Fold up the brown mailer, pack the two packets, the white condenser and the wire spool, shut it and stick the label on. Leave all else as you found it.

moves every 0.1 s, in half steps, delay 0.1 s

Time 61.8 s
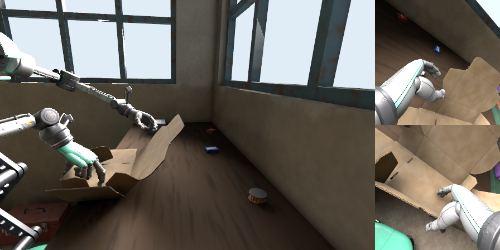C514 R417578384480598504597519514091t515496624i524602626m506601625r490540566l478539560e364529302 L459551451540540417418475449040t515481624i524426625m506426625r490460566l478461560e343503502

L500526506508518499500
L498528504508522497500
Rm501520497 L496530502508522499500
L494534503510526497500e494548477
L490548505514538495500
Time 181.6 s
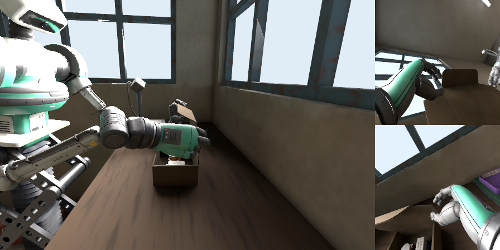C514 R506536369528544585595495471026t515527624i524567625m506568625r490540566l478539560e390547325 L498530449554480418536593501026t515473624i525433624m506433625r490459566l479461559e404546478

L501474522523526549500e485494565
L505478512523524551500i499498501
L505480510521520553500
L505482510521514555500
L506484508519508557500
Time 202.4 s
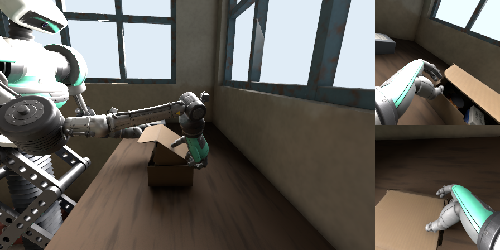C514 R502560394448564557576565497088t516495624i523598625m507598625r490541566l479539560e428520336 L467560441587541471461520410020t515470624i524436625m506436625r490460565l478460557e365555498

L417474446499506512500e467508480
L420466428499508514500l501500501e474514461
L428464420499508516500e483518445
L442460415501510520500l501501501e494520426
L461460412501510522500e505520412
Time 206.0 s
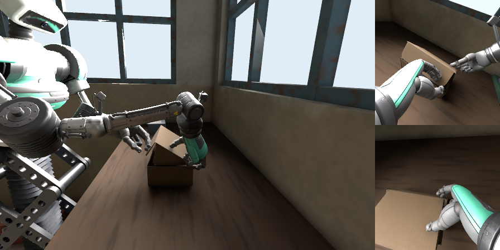C514 R501560393449564558576565496088t515496624i523598625m506600625r490541566l479539560e427521335 L467553394565559452440500420019t515470624i524436625m506437625r490460566l479461560e391554471

R500504500m500497501 L522512503491500489500i500499501
R500504502500498498500 L520510503492500492500m500496501
R498506502500498498500 L518508503494500492500
Rm499497500 Li500496501m500496501
L508504500498500498500
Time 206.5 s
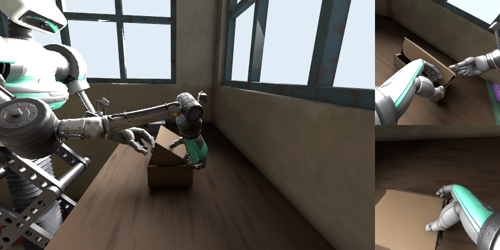C514 R501560393450564558577563497088t515495624i523598625m507599625r490541566l479539560e426521334 L472555395570549448440500420018t515470624i524439625m506436625r490460566l479461560e390554474

Rt499501501 Li500494501
Li500493501m500498501
Li500493502m500499501
Li501493502
R496506504504500496500 L500502502i501493502
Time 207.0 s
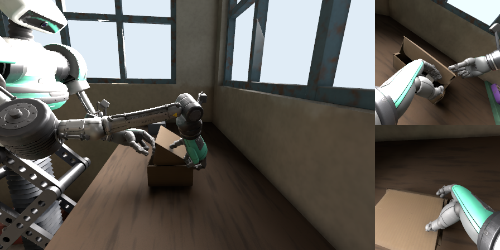C514 R501560393450564558577563497088t516495625i523598625m506598625r490541566l479539560e426521334 L472556395571548447440500420019t515470624i523438624m507434626r490460566l479461560e390555475

R492510504506502492500m499498501 L496504502i501492502m499501500
R490514501511504487500 L494506500i501492502m500502499
R488514501513506483500t498502500 L494506500i502492502m500502499
R486516501511506481500t496503500 L494506500i502492501
R486516501509504480500t495504500 L494504500
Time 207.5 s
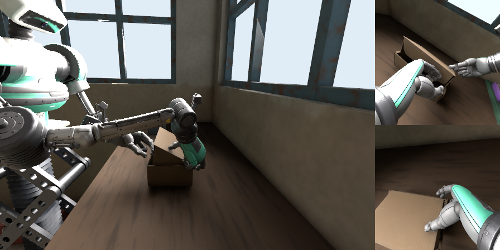C514 R500561393457563564582557500090t518493624i523598625m506597626r490541566l479539560e422525330 L470558395570548448440500420020t515470624i523436626m506435626r490460566l479461560e389555475

R486516503509504482500t494504500 L496504500i502493501
R488518503507502484500m501500500 L496502502
R490518503505502488500t492505501 L490496501e502500506
R492516504503502490500t491505501e483508485 L480492505i503493501
R496514502503502490500t490505501 L471486515
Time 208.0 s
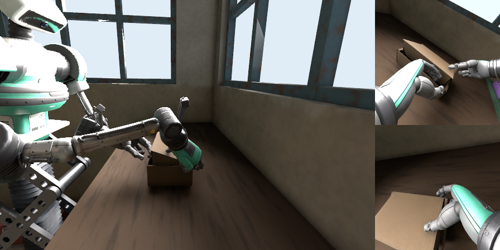C514 R499563393467563570589546501090t519494624i523598625m507598626r490541566l479539560e415530325 L468560394570548447440500420020t515470624i523436625m506435626r490460566l479461560e388556476

R498514500503502488500t490505500 L464482528
R500514500505500484500t492505500m499499500 L465478548i499501500
R500514498505500482500 L472474569i498505499
R502514498505502482500 L482474581i498506499e480488577
R502512498505502482500t496505500m500501500 L488476577e486482575
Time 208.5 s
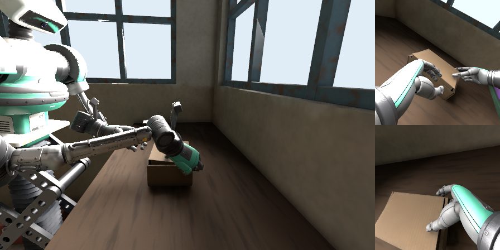C514 R498566393474563573593536502088t513495624i523598625m506598626r490541566l479539560e410532322 L460555404570548447440500420022t515470624i525431626m506435625r490460566l479461560e382556485

R502512498503502482500 L495486550
R500510498503500486500t498505500
R500508498503500490500 L502500500
Rt498506501
hold
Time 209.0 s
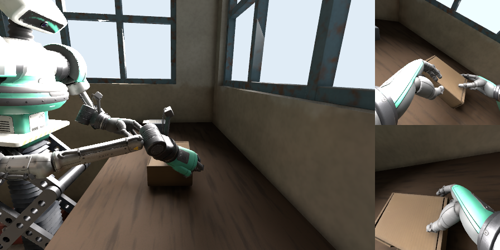C514 R499567393482563575597525502089t514494624i523598625m506598626r490541566l479539560e406535321 L458552415570548447440500420020t515471624i524435625m506435625r490460566l479461560e380553496

hold
R504490496t499510501i500493501m500495500 L501502550514502499500t500505500i500495500m500495500
R507474490498500496500t500514501i500487501m500490500 L501502598530504496500e483460593
R503464478491494489500t501512500i500487500m500489499 L498502624536504494500i500496500e478440615
R496464466483486483500t501510500i500490500m500489500 L496502624536504492500e474430611
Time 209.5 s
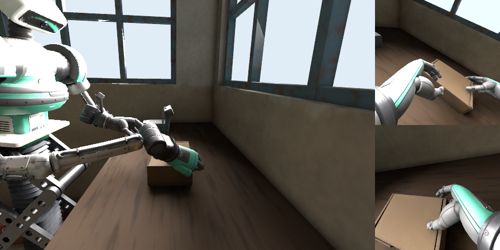C514 R499565392483564575597524502076t514502625i523592626m506594626r490541566l479539560e406534320 L458552425570552452439509421027t515474624i524432625m507432625r490460566l479461560e379550505

R491468449475482479500t501510500i500490500m500488500 L492504620538504492500e467418604
R487472441473480477500t500510500i500490500m500501500 L488504618538504492500e463406598
R487472439471478474500t500508500i500496500m500504500 L482502619538502492500e459394588
R485474441471476474500t500502500i500496500 L478504619538502494500e458386578
R485472441471476474500t500502500m500502500 L474502619538504492500e461376564
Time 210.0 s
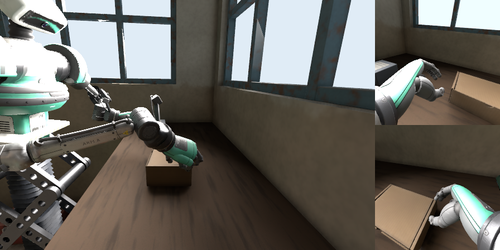C514 R497558379486581557599507514049t515517625i523576626m506586625r490541566l479539560e404528311 L455553457573561469438539431030t515475624i524431625m507431626r490460566l479461560e370527532

R485476441471478476500t500504499i500495499m500494499r500500499l500500499 L470504619536504492500
R485476443471478476500t500501500i500499500m500498500r500499500l500501500 L466504616536502494500
R485474441471478476500t500501500m500493500l500501500 L464504616538502494500
R483476441471478476500m500490500 L458504614538502492500
R483476441469478474500t501507499i500497499m500496499r500500499 L454504612536502492500
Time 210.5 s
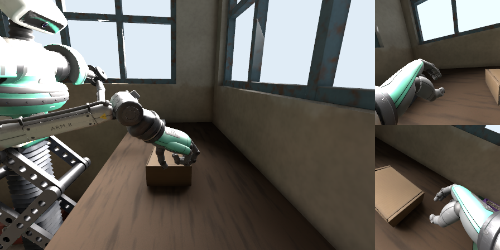C514 R494552363497595532594491534045t515519624i523574626m506584625r490540566l479539559e397520302 L448554488576563487440563451030t515475624i524431625m507431626r490460566l479461560e361494544

R485476441469476474500t501517496i499492498m500494498r500500497l500500498 L452504612534502494500
R485478445473478479500t500499500i500501500m500497500r500501500l500499500 L450504610534504494500
R490486465485486487500 L446504607536504494500
L444506605534502494500
L459514594530502494500
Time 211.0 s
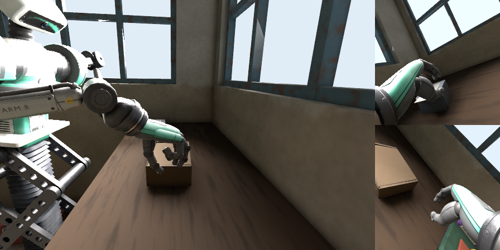C514 R491547348513599510583484554035t515524624i523573625m506575625r490540565l478539559e389510294 L435555517580559505443579476030t515475624i524431625m507431626r490460566l479461560e360473543

R502500502500500500500 L478518579524502495500
L492514548514500497500
hold
hold
hold
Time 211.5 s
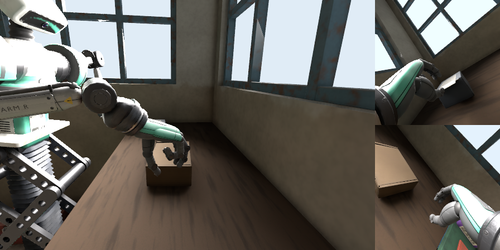C514 R491547349513599510583484554040t515520624i523574625m506575625r490541566l478539560e389510294 L429557534583555514446584491030t515475624i524431625m507431626r490460566l479461560e360473543

hold
L516512501t500498500i500503500m500503500
L530522500t500497500i500502500m500502500
L534526500t501491498i499505499m500505498r500500498l500499498
L532522500t500499500i500501500m500501500r501500500l500499500
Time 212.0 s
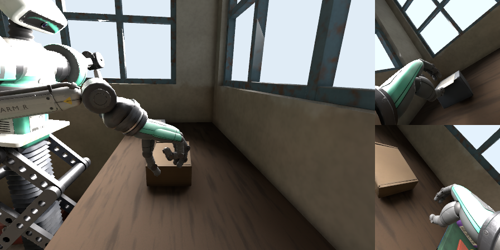C514 R491547348513599510583484554040t515520624i523574625m506575625r490541566l478539560e389510294 L432560534583555514446584491027t515474624i524433625m507432626r490460566l479461560e360476543

L526518501t500495499i500503499m500504499r500500499l500500499
L520514501t500503502i500499501m500499501r500500501l500500501
L512508501t500502501
hold
hold
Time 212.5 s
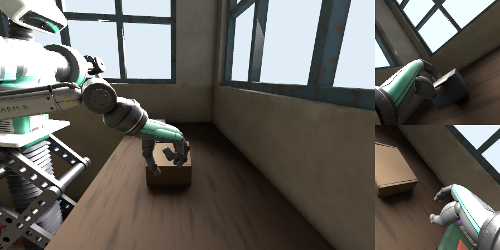C514 R491547348513599510583484554040t515520624i523574625m506575625r490541566l478539560e389510294 L438564534582555514446584491022t515471624i523434626m507434625r490460566l479461559e360482544

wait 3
L498498500
hold
L498498500
hold
hold
Lt500497500i500504500m500503500
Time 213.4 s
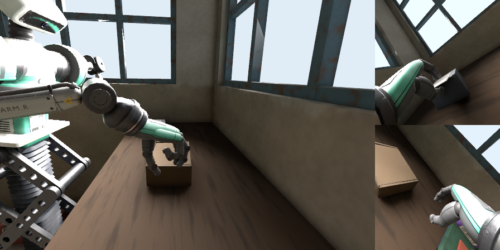C514 R491547348513599510583484554040t515520624i523574625m506575625r490541566l478539560e389510294 L438564534582555514446584491024t515472624i523434626m507434625r490460566l479461560e360482544

Lt500494500i500507500m500505500
Lm500505500
Lt500495500i500507500m500505500
Lt500495500i500507500m500505500
Li500507500m500505500
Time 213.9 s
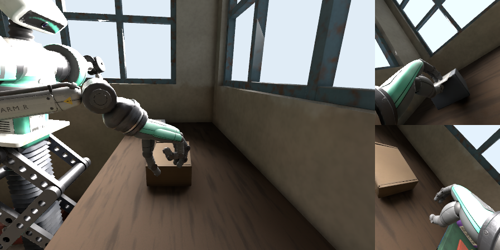C514 R491547348513599510583484554040t515520624i523574625m506575625r490541566l478539560e389510294 L438564534582555514446584491011t515466625i523442626m507440625r490460566l479461560e360482544

Lt500495500i500507499m500506500
Lt500497500i500503499m500506500
Lt500500499i500502499m500506500
Lt500496498i499506498m500502498
Lt501491497i498508498m499503497r500500498l500500498
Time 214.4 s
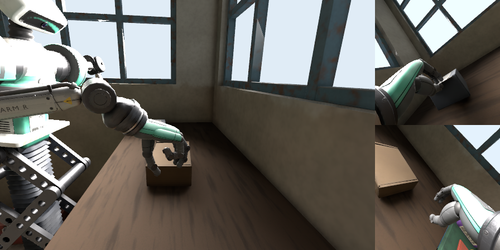C514 R491547348513599510583484554040t515520624i523574625m506575625r490541566l478539560e389510294 L438563534583554514446584491003t515464625i524445626m507446627r490460566l479461560e360481544

Lt501487496i498509497m499505496r500500497
Ll501500497
Lt501491497r500500497
Lr500500497l501499498
Li498509497l501500498
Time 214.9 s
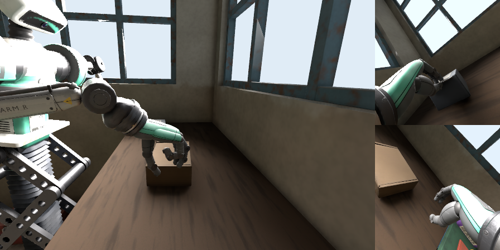C514 R491547348513599510583484554040t515520624i523574625m506575625r490541566l478539560e389510294 L438563534583554514447584491000t515460623i524446626m506446625r490460562l479460557e360481544

Lr500500497l500500498
Ll500500498
hold
Lr500499497l500499498
L498504500
L490498497
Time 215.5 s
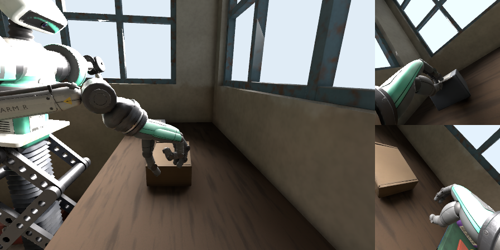C514 R491547348513599510583484554040t515520624i523574625m506575625r490541566l478539560e389510294 L438563534583554514447584491000t515460623i525447626m506446625r490460559l479460553e360481544

L482490497r499499499l500499498
L478480495i497510496
L478468495
L486458497r500498499
L490448499i498506498
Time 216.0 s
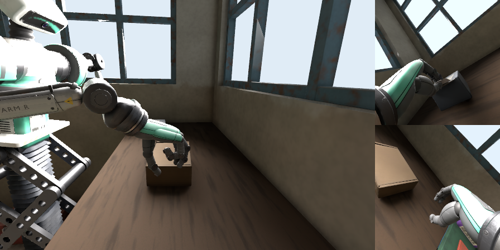C514 R491547348513599510583484554040t515520624i523574625m506575625r490541566l478539560e390510294 L435559534582555514446584490000t515459623i524450625m506447624r490459557l478458551e360476543

L492436500
L490426499t502496499i498503498m500502499
L490420499i498504498
L490424497t502495499
L494452498i499504499
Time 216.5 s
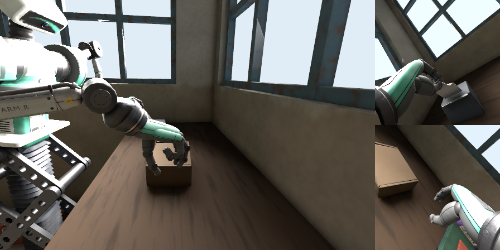C514 R491547348513599510583484554040t515520624i523574625m506575625r490541566l478539560e389510294 L432542533582555514446584491000t514460623i523450625m506447624r490457556l478458551e360458538

L498482500
L500498502
hold
hold
hold
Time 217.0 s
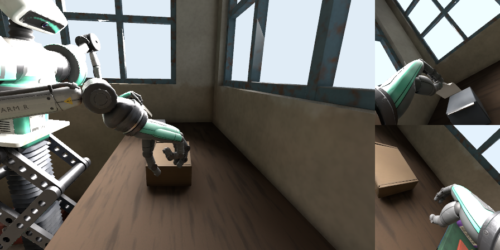C514 R491547349513599510583484554040t515520624i523574625m506575625r490541566l478539560e389510294 L431536533582555514446584491000t515460624i524450626m506447624r490457556l478458551e360451534

Rt500505500i500495500m500495500 L524500467500502500500
R500500498 L549502436
Ri500495500 L560502421500502500500
Rt500501500i500499500m500499500 L560502421500504500500t502493498i499505498
Rt500506498i500497499m500497499r500500499l501500499 L558500421t502492497
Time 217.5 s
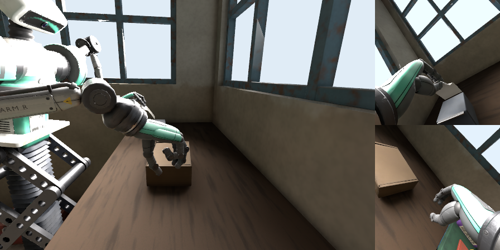C514 R491547348513599510583484554031t515524624i523570625m506570625r490541566l478539560e389510294 L439537523582555513446584491000t515460624i524450626m506447624r490457556l478458551e360456537

Rt500501500i500498500m500498500r500499500l501500500 L558500421t503491497i498506497m500503499
Rt500504500i500497500 L558502421500504502500
Rt501508498i500495499m500497499r500500498l500501498 L560502421m500504499
Rt500500501i501500500m500499500r500501500l500501500 L560502419500504500500
Ri500501500r500500501l500500501 L558502419
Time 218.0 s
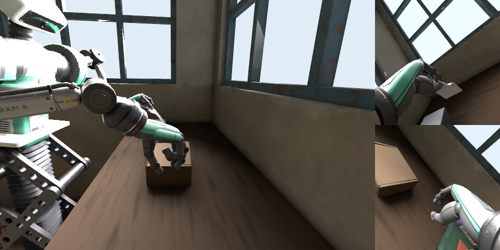C514 R491547348513599510583484554023t515529624i523566625m506567625r490540566l479539559e389510294 L454537502582556511445583493000t515459624i524450625m507447625r490457556l478458551e361474543

Rt499495501m500501501 L556502421500504500500
L552502419
L549502414500504500500
L541502412500504500500
L533502408500504500500
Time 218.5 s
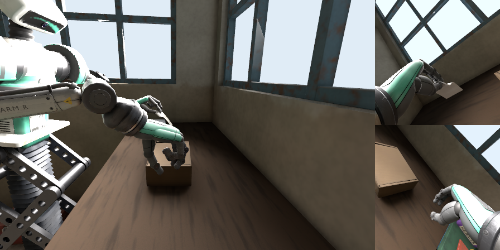C514 R491547348513599510583484554025t515527624i523567625m506567625r490540566l479539560e389510294 L469538481582556510444583494000t515459624i523450625m507448625r490457556l478458551e366508541

L527502405500504500500
L523502403498504500500e547588436
L521502403498504500500e550574432
L521502403500504500500t503493497i499505498e550566426
R500500506500498500500 L521502403500504500500t503494499i499504499m499502499e548558422
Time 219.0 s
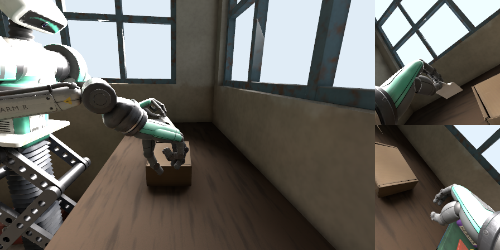C514 R491547348513599510583484554025t515527624i523567625m506567625r490540566l479539560e389510294 L476538456582556507444583495000t515459624i523450625m507448625r490457556l478458551e377533525

R504506530500482506500 L521502403500506500500t503494498i499505499e548548422
R513510559499464510500 L521502403t502492497m499503498e546540420
R516512577499454512500 L523502401500504500500t502494498m500502499e544534414
R516512581499452512500 L525502401500504500500e543526414
R514512581499452512500 L519508413500504500500t502493498i498505498e536518426
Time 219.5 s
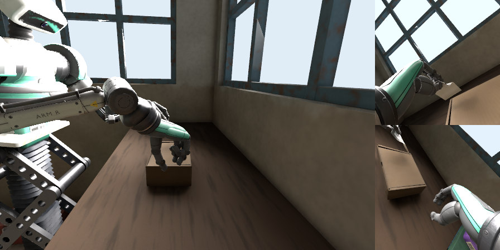C514 R492549358505599512570488570025t515527624i523567625m506567625r490540566l479539560e399517301 L482539431582557505443582497000t515460624i524450626m506448624r490457556l478458551e390546504

R514512579499452512500 L514512431t503491497
R516510579497452512500 L508524458t503492498
R516510579497454514500 L503532482498502500500t503494498i499504498
R516512579497454514500 L500536498
R514512579499454512500 L498534502
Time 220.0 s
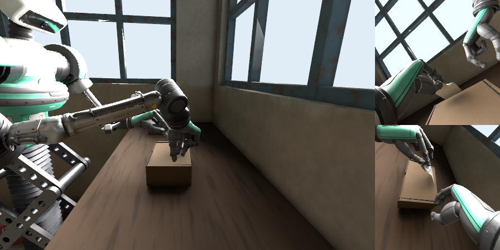C514 R496552379489599509535495594025t515527624i523567625m506567625r490540566l479539560e420520321 L486544415582557503443582498000t515459624i524450626m506448625r490457556l478458551e395549490

R514512579499452512500 L492532502l500500501
R514512577499456512500 L484530501
R506512570500472506500 L478528501
R499514560 L476526501
R495516552 L476526499
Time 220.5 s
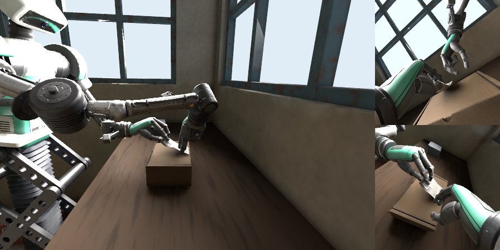C514 R499555399476597502498497600025t515527624i523567625m506567625r490540566l479539560e435512349 L483552416582557503443582498000t515459624i524450625m506448625r490457556l478458551e391551491

R495516552500502500500 L478528497e490502505
R495516556 L480530499e492502506
R497514554 L484528501
R498510534 L490518501
hold
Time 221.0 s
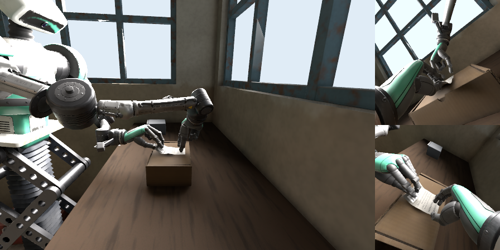C514 R498559413476597502498498600025t515527624i523567625m506567625r490540566l479539560e436512358 L478559415582557503444582498000t515459624i524449625m506448625r490457556l478458551e388552492

R500500500 L500500498
hold
hold
hold
L502500500
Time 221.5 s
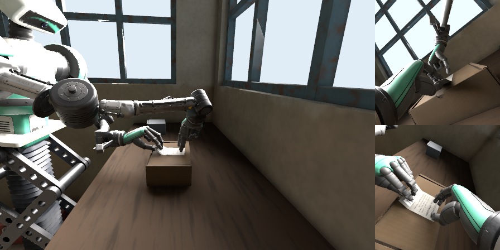C514 R498560414477597502498497600025t515527624i523567625m506567625r490540566l479539560e436512359 L477560415582557503443582498000t515460624i524449625m506448625r490457556l478458551e388552492

L502500500
hold
hold
R498508502
R498518504
